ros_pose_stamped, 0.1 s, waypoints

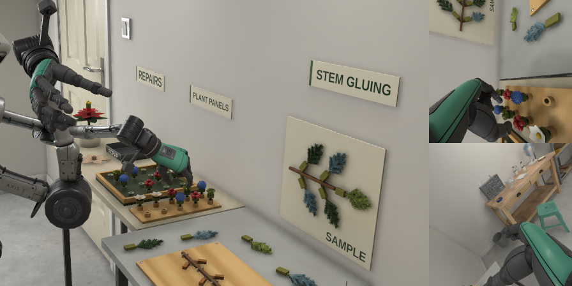R 358 -452 1223, 73 -58 -35, -65 -75 -10, 96, tips 15 -12 123, 21 106 124, 4 106 125, -13 107 122, -28 104 102. L 651 8 879, 31 47 -83, -84 54 -1, 25, tips 16 -19 124, 15 -74 126, 6 -44 74, -10 -40 66, -22 -39 59. Base. Camera 271 -1342 1414, 32 90 -28, 94 -33 3
right_pose: {position: {x: 0.3576, y: -0.4516, z: 1.2234}, orientation: {x: 0.760, y: -0.314, z: 0.547, w: 0.159}}
right_gripper: {position: 0.0960}
right_thumb: {thumb_x: 0.0149, thumb_y: -0.0121, thumb_z: 0.1231}
right_index: {index_x: 0.0211, index_y: 0.1057, index_z: 0.1242}
right_middle: {middle_x: 0.0039, middle_y: 0.1063, middle_z: 0.1253}
right_ring: {ring_x: -0.0126, ring_y: 0.1067, ring_z: 0.1216}
right_little: {little_x: -0.0281, little_y: 0.1044, little_z: 0.1022}
left_pose: {position: {x: 0.6513, y: 0.0077, z: 0.8792}, orientation: {x: -0.459, y: 0.838, z: 0.138, w: 0.260}}
left_gripper: {position: 0.0246}
left_thumb: {thumb_x: 0.0156, thumb_y: -0.0193, thumb_z: 0.1242}
left_index: {index_x: 0.0153, index_y: -0.0743, index_z: 0.1255}
left_middle: {middle_x: 0.0060, middle_y: -0.0436, middle_z: 0.0737}
left_ring: {ring_x: -0.0097, ring_y: -0.0404, ring_z: 0.0658}
left_little: {little_x: -0.0217, little_y: -0.0391, little_z: 0.0595}
base: {forward: 0.0000, left: 0.0000, turn_left: 0.000}

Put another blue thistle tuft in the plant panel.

right_pose: {position: {x: 0.3574, y: -0.4513, z: 1.2239}, orientation: {x: 0.760, y: -0.314, z: 0.547, w: 0.159}}
left_pose: {position: {x: 0.6460, y: -0.0185, z: 0.8643}, orientation: {x: -0.464, y: 0.833, z: 0.122, w: 0.276}}
left_gripper: {position: 0.0240}
left_thumb: {thumb_x: 0.0157, thumb_y: -0.0193, thumb_z: 0.1242}
left_index: {index_x: 0.0153, index_y: -0.0740, index_z: 0.1255}
left_middle: {middle_x: 0.0059, middle_y: -0.0436, middle_z: 0.0729}
left_ring: {ring_x: -0.0098, ring_y: -0.0405, ring_z: 0.0650}
left_little: {little_x: -0.0215, little_y: -0.0394, little_z: 0.0594}
base: {forward: -0.0001, left: -0.0003, turn_left: -0.001}
